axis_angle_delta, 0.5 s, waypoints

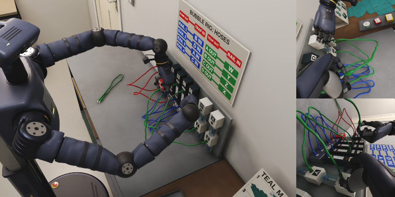R 739 -123 259, 69 14 -71, -21 98 0, 10, tips 15 29 124, 15 65 125, 6 44 71, -10 41 63, -22 39 57. L 623 44 271, -25 15 -95, -44 86 26, 0, tips 17 -36 106, 19 -56 108, 7 -45 63, -10 -43 56, -22 -42 51. Base. Camera 273 -830 1157, 22 67 -71, 95 -31 0

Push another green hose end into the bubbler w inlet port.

right position: -0.6 0.1 0.7; rotation: 0.10 -0.38 -0.92 5.1; gripper: 1.0; thumb: 0.0 0.0 -0.1; index: -0.1 0.0 0.0; middle: 0.0 0.0 0.3; ring: 0.0 -0.1 0.3; little: 0.1 0.0 0.2
left position: 0.0 0.0 0.0; gripper: 0.0; thumb: 0.2 -1.4 -0.8; index: 0.3 1.4 -0.9; middle: 0.0 0.0 0.0; ring: 0.0 0.0 0.0; little: 0.0 0.0 0.0
base: 0.0 0.0 0.0
